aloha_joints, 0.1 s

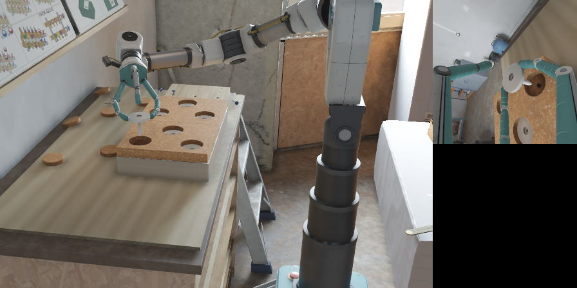R joints 58 24 -61 67 -53 76 -85, 542 118 173, -33 88 -35, 11 -33 -94, 57, tips 0 -34 199, 31 17 199, -31 17 200. Torso joints 383. Base. Camera 169 1370 690, 12 -90 -43, -99 -14 1
[1.013, 0.427, -1.073, 1.165, -0.932, 1.328, -1.487, 0.32, 0.000, -0.034, 0.199, 0.031, 0.017, 0.199, -0.031, 0.017, 0.200, 0.383, 0.000, 0.000, 0.000]

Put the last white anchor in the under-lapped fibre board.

[1.002, 0.421, -1.071, 1.162, -0.930, 1.325, -1.504, 0.24, 0.000, -0.034, 0.199, 0.013, 0.015, 0.196, -0.015, 0.014, 0.197, 0.384, 0.000, 0.000, 0.000]
